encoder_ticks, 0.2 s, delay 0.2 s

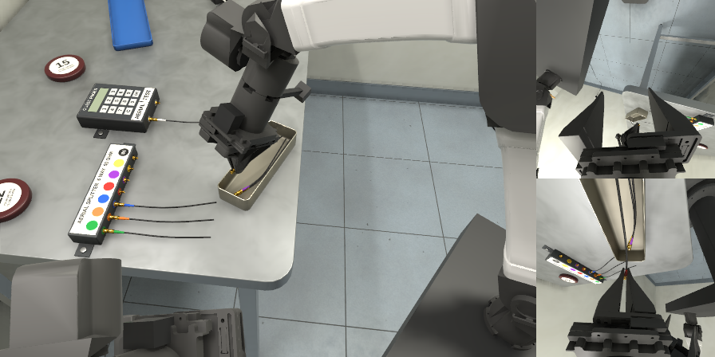R joints 3 28 88 54 61 -81, 482 -234 80, 13 49 -86, -99 8 -10, 5. L joints 41 6 110 42 66 -2, 272 23 119, -1 -54 -84, 74 56 -37, 75. Camera 201 34 559, 39 -46 -80, -76 -65 1
2080,2364,3050,2666,2741,1124,5,2517,2121,3295,2524,2796,2022,75

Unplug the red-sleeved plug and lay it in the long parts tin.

2065,2405,3118,2568,2739,1103,0,2517,2121,3295,2524,2796,2022,75
